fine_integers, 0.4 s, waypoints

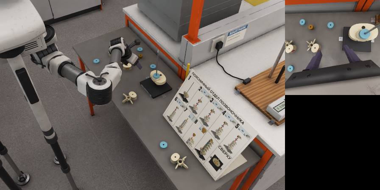R 671 -47 129, 48 13 -87, 25 -97 0, 72. Base. Camera 80 -1032 1171, 36 55 -75, 84 -54 1
67133,-4727,12882,-29487,-3807,-7844,7203,0,0,0

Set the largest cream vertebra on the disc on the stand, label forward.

67310,9842,10921,-29332,-8190,-3898,7203,-12,14,-1
